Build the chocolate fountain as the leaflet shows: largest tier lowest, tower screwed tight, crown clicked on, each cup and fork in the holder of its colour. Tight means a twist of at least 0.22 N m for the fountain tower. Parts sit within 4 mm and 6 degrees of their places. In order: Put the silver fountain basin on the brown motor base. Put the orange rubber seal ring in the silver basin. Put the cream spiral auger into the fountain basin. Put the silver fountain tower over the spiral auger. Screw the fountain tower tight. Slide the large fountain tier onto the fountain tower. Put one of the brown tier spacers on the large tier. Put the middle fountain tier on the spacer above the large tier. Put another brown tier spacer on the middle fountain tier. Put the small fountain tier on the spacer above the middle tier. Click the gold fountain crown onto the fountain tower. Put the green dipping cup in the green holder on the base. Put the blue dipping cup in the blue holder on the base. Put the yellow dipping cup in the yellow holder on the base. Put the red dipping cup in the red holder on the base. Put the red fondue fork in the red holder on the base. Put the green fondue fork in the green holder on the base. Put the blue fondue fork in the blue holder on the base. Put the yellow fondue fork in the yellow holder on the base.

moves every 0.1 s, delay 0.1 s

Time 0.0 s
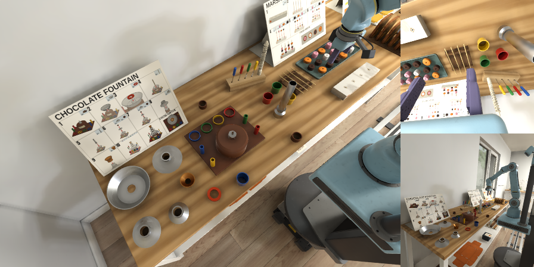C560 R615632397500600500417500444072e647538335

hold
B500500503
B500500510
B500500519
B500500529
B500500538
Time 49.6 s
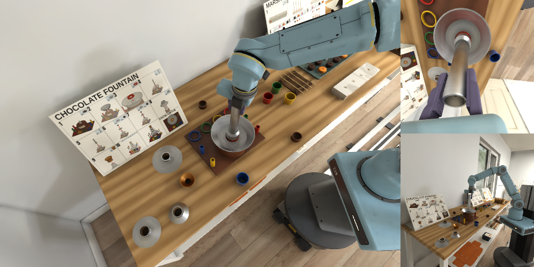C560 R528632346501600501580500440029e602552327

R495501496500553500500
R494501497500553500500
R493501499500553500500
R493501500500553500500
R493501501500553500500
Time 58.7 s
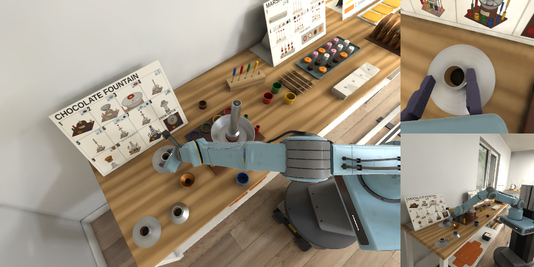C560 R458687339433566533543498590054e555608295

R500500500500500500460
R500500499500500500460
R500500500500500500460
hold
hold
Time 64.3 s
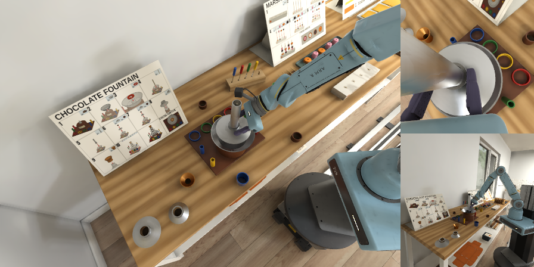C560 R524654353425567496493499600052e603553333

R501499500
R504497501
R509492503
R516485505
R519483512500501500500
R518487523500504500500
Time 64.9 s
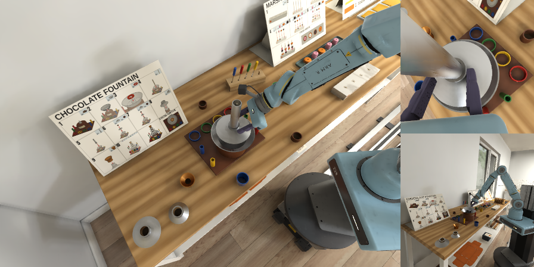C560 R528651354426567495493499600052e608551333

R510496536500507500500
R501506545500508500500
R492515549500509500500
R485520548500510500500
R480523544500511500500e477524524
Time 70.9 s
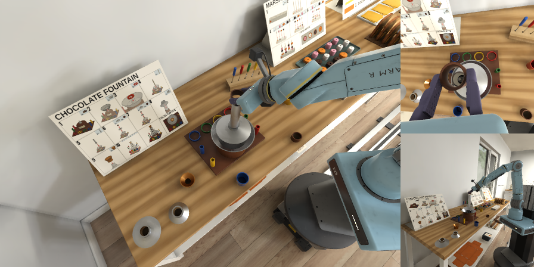C560 R527616352448567553571500570039e620541299

hold
hold
R500504499
R500507499501500500500
R500510500
R500513500
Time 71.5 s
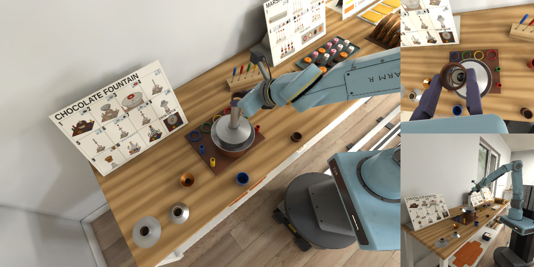C560 R528617352448566554571499570039e619542298

R500521500
R499527500
R499524500
R500520500
R500517500e474523455
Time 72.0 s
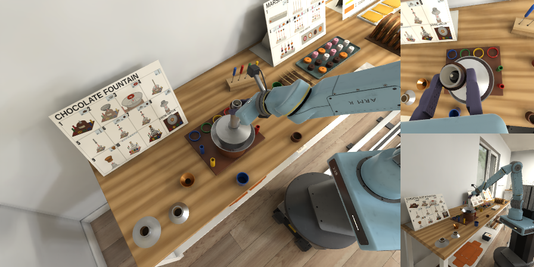C560 R528628352448566554571499570039e611546291

R501517500e470531445
R500517499e470536449
R500524500e467542457
R500532500e465545464
R499530500e471539475
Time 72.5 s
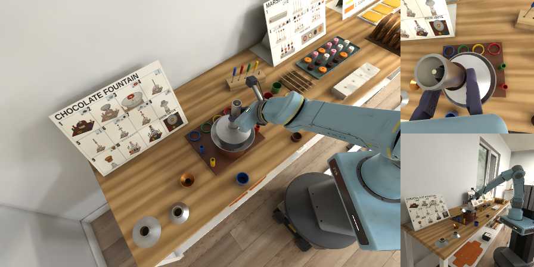C560 R528638351448566554571499570039e594562267

R500523500500500500500e481528486
R501514500e489517493
R500508501
R500504500
hold
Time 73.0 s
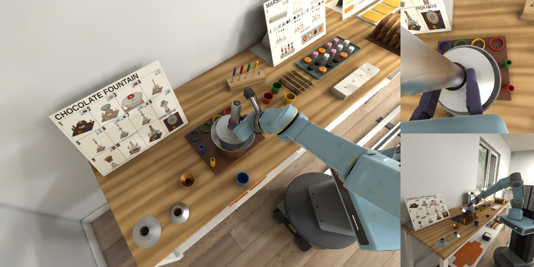C560 R527648351447565554571500570039e584576259

hold
R500503500500500499514
R500503500500500499513
hold
hold
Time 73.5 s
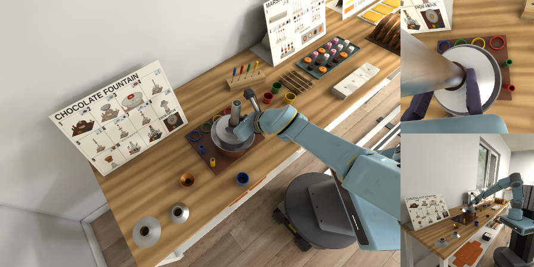C560 R527649351447566554571500570052e584576259

R501499500
R503497499
R506494497
R511487492
R514483485
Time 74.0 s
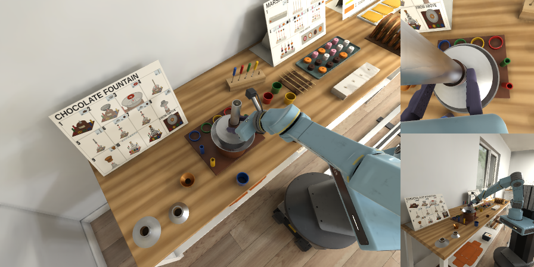C560 R529647350447566554571499570052e586575258

R509485474501498500500
R499492466501497501500
R487500458501495501500
R479506456501494501500
R473511456501494501500
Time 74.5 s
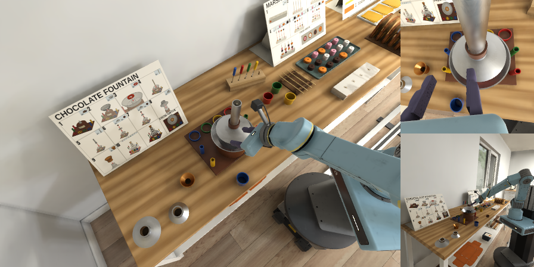C560 R528643333443564552567499574052e599568251

R471514457501494501500
R470516459501494501500
R468517461501494502500
R467517463500493502500
R465519463500493501500
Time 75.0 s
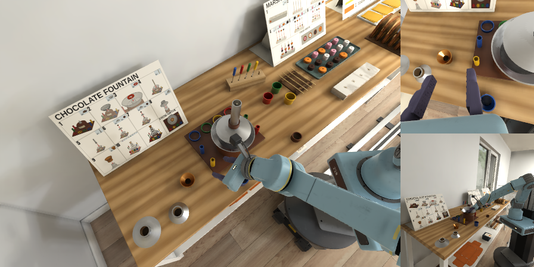C560 R511651311436562546559499581052e598577242

R464519465501493501500
R463519466501493502500
R464519467500494502500
R463520468500494502500
R461520470501493502500
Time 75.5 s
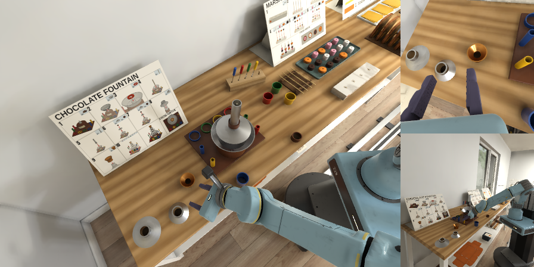C560 R491661293430560539548500588052e590588240

R459521470501493501500
R459520473500493501500
R458518475500493502500
R457520475501493502500
R455518478501494502500
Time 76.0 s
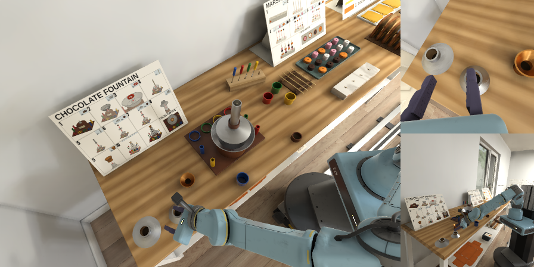C560 R468673279424557531537499593052e576599248

R453517482500493502500
R455515485500493502500
R464510491500495501500
R476505496500497501500
R488501499500498501500
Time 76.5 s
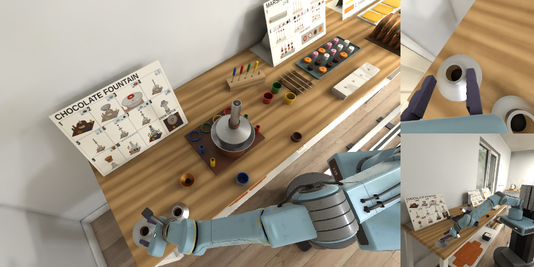C560 R446681271421556524528499596052e560614267

hold
hold
R500501500
R499505500
R499509499
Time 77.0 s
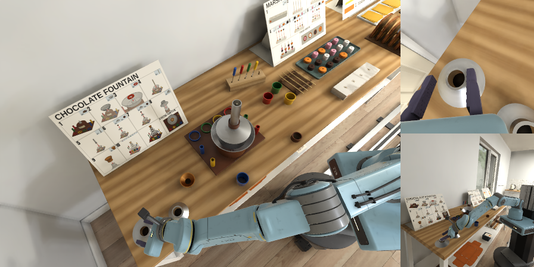C560 R445682271420555523527499596052e558617270

R499511499500499500500
R499510498
R499508498
R499505498
hold
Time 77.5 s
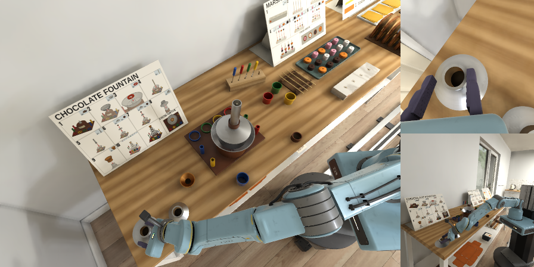C560 R444687270420555522526499597052e557621270

R500501500
R500501500500500500460
R500500500500500500460
R500499500500500500460
R500500500500500500461
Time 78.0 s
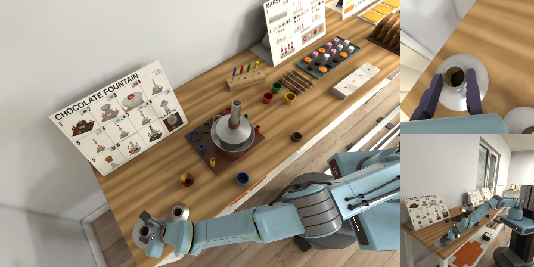C560 R444687270420555522526499597039e557622270

R500499500
R500493500
R501484501
R506473507
R512466513500498500500
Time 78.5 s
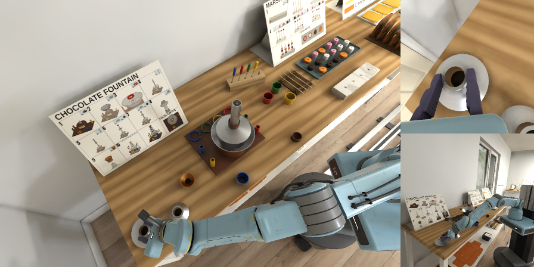C560 R444682270420555522526499597038e557619270

R518462519500497500500
R523464525500497500500
R526465528500497500500
R527464530500496500500e527473474
R527465530500497500500e523475483
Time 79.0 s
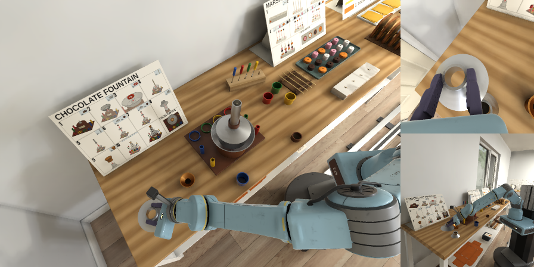C560 R456662282418555517520499598038e568598262

R526465532500497500500e520474492
R527466530500496499500
R527467531501496500500
R528468532500496500500
R528469530500497500500
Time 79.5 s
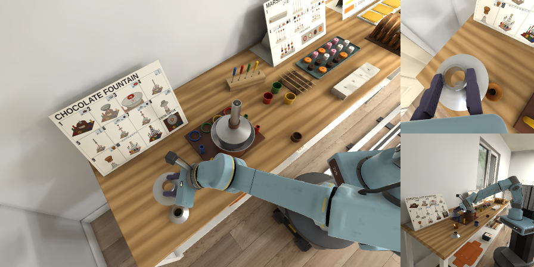C560 R472643299417555511513499599038e579583258

R528469533500497500500
R528470532500496500500
R528471533500496499500
R529471534501496499500
R530473534501496500500
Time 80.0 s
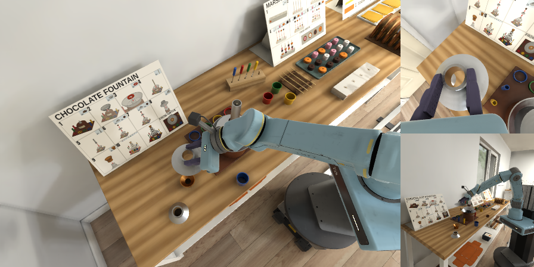C560 R488627315417555506507500600038e589565269

R531473536500496500500
R531476535500496500500
R531478536500496500500e522480528
R532481536500496500500
R533485538500496500500
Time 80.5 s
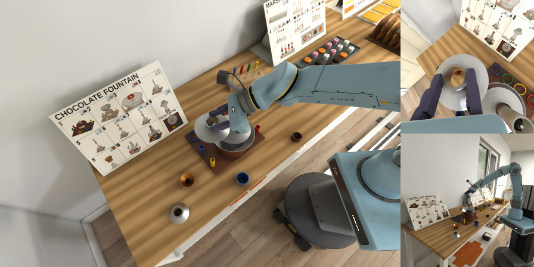C560 R506614334417555500499499600038e602551285

R533491538500496500500
R531498536500497499500
R525503529500498499500
R517505520500498500500
R508504509
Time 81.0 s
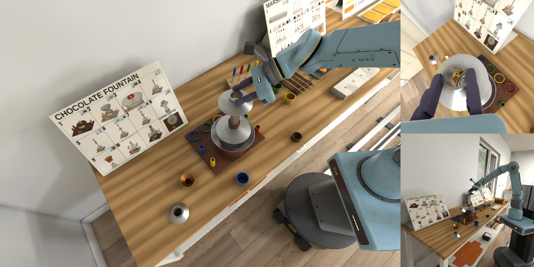C560 R522612351417556495494500600038e611545298

hold
hold
hold
R499503500
R499506500501500500500
R499509500
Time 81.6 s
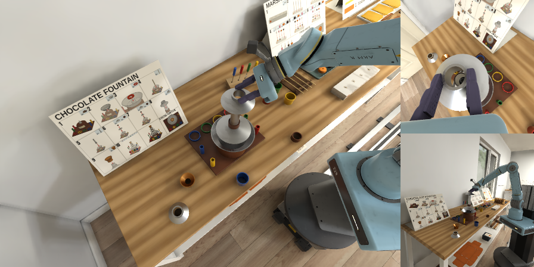C560 R524613353417555494493500600038e610545299

R499511500
R500517500
R500523499
R500528499
R500532500
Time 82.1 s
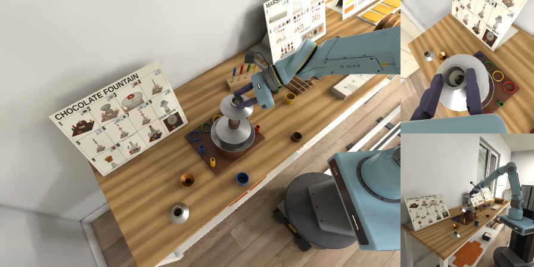C560 R523621353417556495493499600038e605548299

R500533500
R500532500
R500525500
R500517500e485511499
R500511500
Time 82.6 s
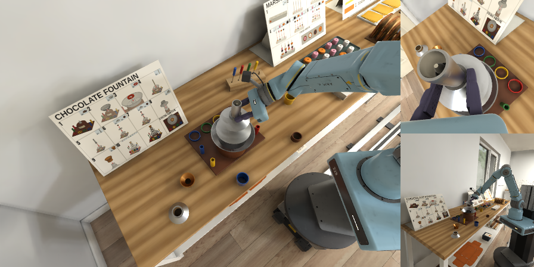C560 R523637353417556495493499600038e593555301

R500507500
hold
R500502500
hold
hold
R500502500500500500515
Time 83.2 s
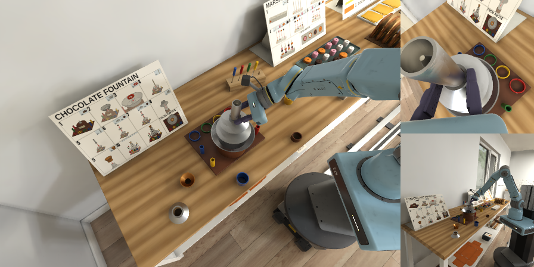C560 R523640353417555495493499600038e590557301

R500502500500500500513
hold
hold
R501499500
R504497502
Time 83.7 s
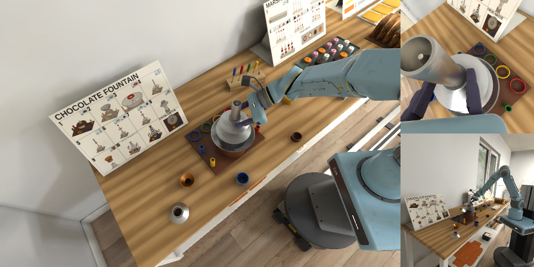C560 R523641353417555495493499600051e590557301

R511494503500499499500
R520490504
R529495505500496499500
R535508504501490499500
R537522503501485498503
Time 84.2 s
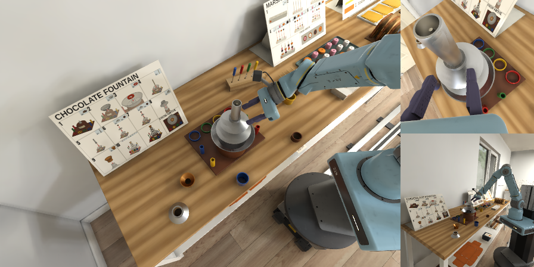C560 R534639354418556491488499599051e596553304

R538531502500483497500
R540536502500482497500
R541537502501481497500
R540537502501481497500
R541538503501481497500
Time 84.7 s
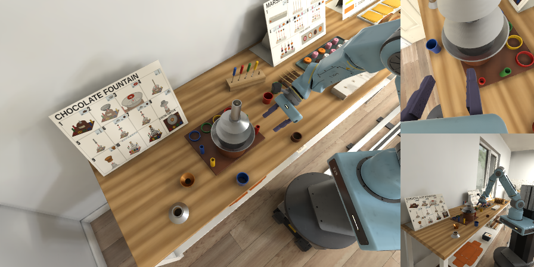C560 R555656354428561467457498590054e593557322

R541537503501481497500
R542537503502481497500
R542536503502481498500
R543535503502481498500
R538530503501484498500
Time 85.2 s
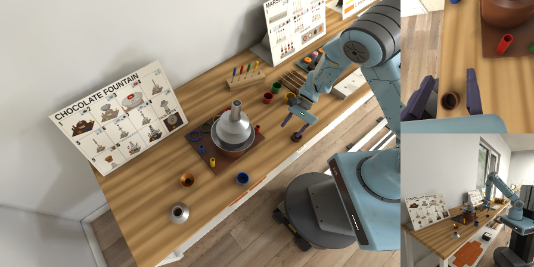C560 R577675355446565447429499570054e589569345

R527521502501488498500
R517513502501493498500
R507505501501497499500
hold
hold
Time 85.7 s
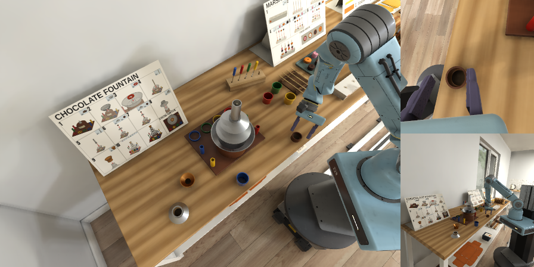C560 R588683356457567440419499558054e589577355

R500506500
R501512500
R501514499
R501514499
R501511499
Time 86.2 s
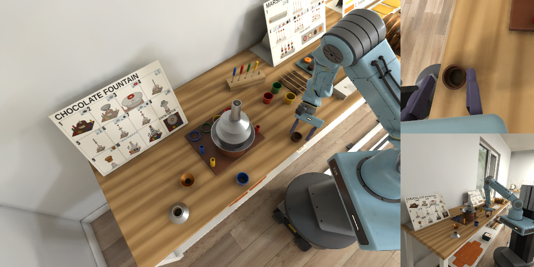C560 R588688355457567440419500558054e587580357

R502507500
hold
hold
R500500499500500500460
R500500499500500500460
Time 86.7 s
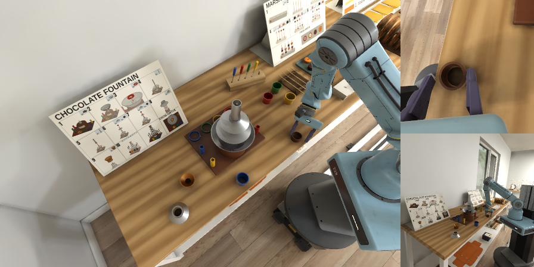C560 R589691355457567440419499558054e586583359

R500500500500500500460
R500500501500500500460
R500500500500500500490
R500500500500500500490
R500499500500500500490
R500493500
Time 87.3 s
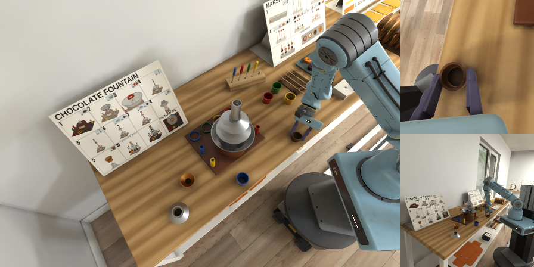C560 R589691355457567440419499558039e586583359

R498485500e502488490
R492475499
R484467498
R477461497
R471460497
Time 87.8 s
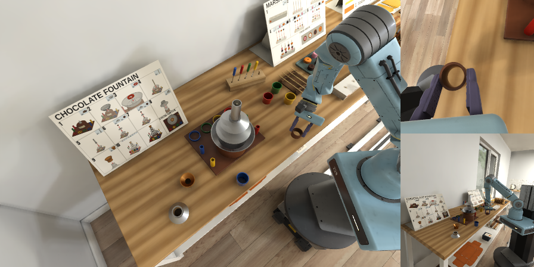C560 R585680355457568440419499558038e588574352

R468460496
R468458496
R469458496
R469459497
R469460497
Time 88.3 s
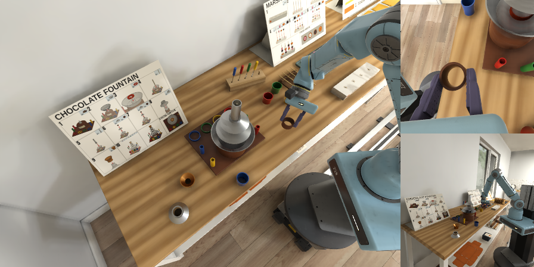C560 R569658354457568440419499558038e595559334

R468458496
R468459496
R466459497e505493483
R466461496
R466463496
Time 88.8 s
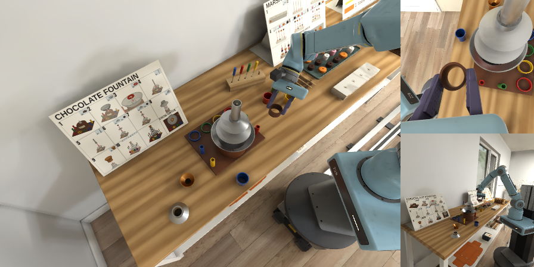C560 R551636352457567440419500558038e600552323

R464464496
R461467496
R458474495
R458483495
R466494496
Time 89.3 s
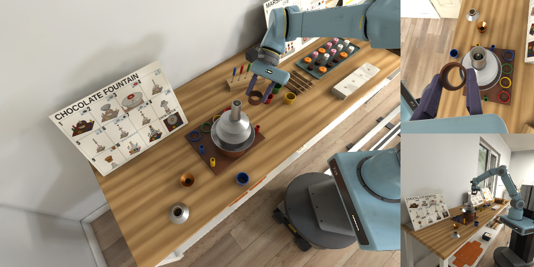C560 R531617351457567440419500558038e597553319

R477501498
R489503499
R496502500
hold
hold
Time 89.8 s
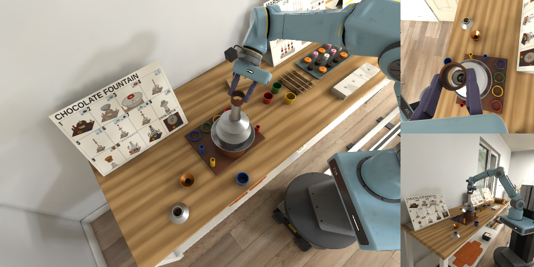C560 R520616350456567440419499558038e591558320

R501503501
R501507501
R500510500
R500512500
R500516500
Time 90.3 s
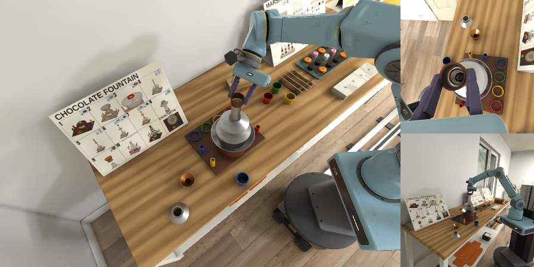C560 R520619350456567440419499558038e590558320

R500522500
R500528500
R500530500
R500526500e488510499
R500518500
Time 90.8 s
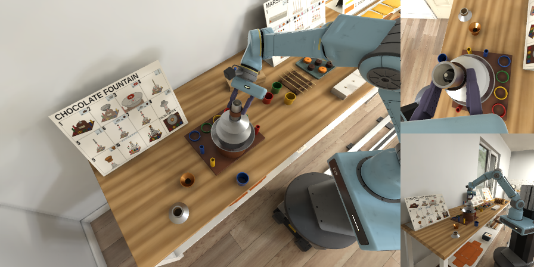C560 R520633350456567440419499558038e586562321

R501512500
R500507501
R500503500
hold
hold
R500502500501500500515
